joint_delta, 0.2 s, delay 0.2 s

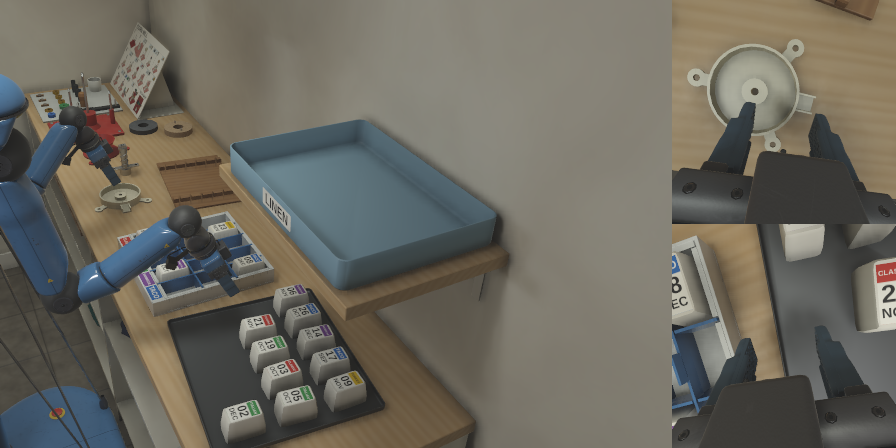R joints 11 4 120 2 -98 -3, 515 -291 101, 43 -5 -90, -12 -99 0, 59. L joints 30 -7 135 12 -108 -25, 398 350 111, 39 0 -92, 0 -100 0, 55. Torso joints 712. Base. Camera 21 -1544 1141, 45 71 -54, 86 -51 6

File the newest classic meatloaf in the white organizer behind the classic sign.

R627569408547514407500
